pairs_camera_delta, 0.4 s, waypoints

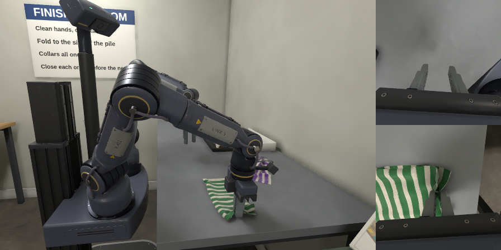R 152 261 608, -2 96 28, 14 29 -95, 9. L 10 78 1001, -1 98 22, -78 13 -61, 40. Base. Camera 401, 1 -97 -22

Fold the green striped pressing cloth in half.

R: position x=-1 y=+1 z=+5 rotation rx=-0.1 ry=-0.1 rz=+0.1 grip=-4 | L: position x=+0 y=+0 z=+0 | base forward=+0 left=+0 turn_left=+0.0
